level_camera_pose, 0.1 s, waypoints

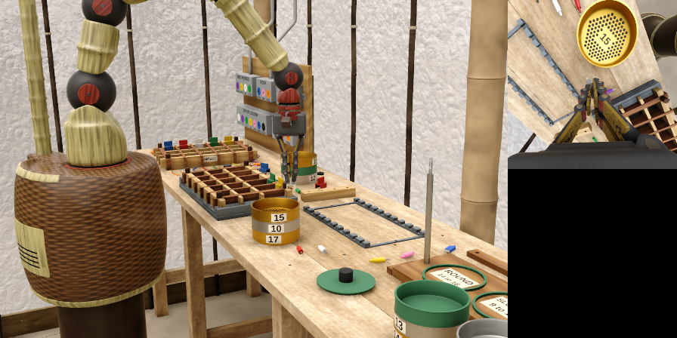R 92 453 1701, 1 100 -1, -99 1 12, 3. Base. Camera 605, -1 25 97, 100 3 0
R523613675501600499401501512003 B500500500

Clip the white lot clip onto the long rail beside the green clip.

R516613707501600500401501489000 B499499500
